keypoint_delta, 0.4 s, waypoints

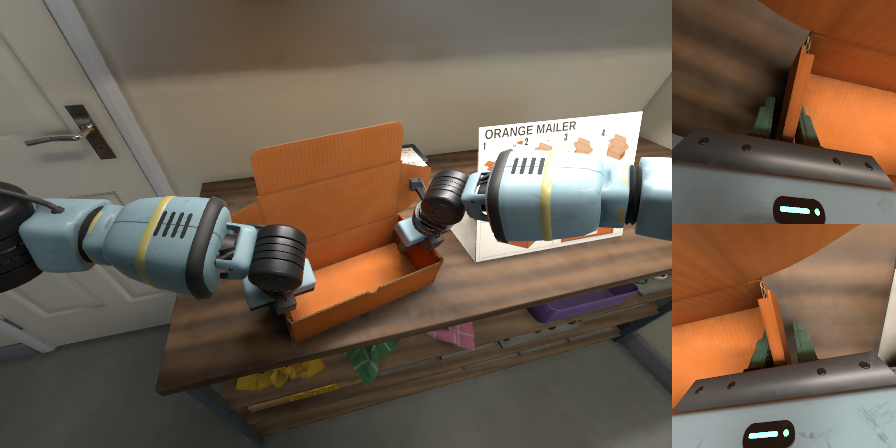R 172 473 420, -7 95 32, 91 -7 41, 26. L -111 473 279, -17 95 27, 92 5 40, 26. Base. Camera 1320, 0 69 72, 100 0 0

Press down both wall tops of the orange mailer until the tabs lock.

R502499500490498500491502499 L498501500504497507504499507 B500500500
